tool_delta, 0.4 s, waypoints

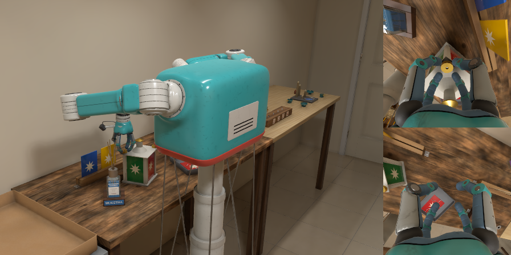R -92 563 1867, -26 95 16, 85 14 50, 50, tips 0 -32 123, 32 0 123, 0 32 123, -32 0 122. L -271 667 1594, 0 100 1, -93 0 36, 31, tips 0 22 123, 23 0 123, 0 -22 123, -23 0 123. Base. Camera 829, 1 33 94, 100 -3 0

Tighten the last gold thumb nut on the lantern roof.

R500500500500500500501t500500500i501500500m500500500r500500500 L500500505500500392492t500497501i495500500m500503501r505500500 B500500500
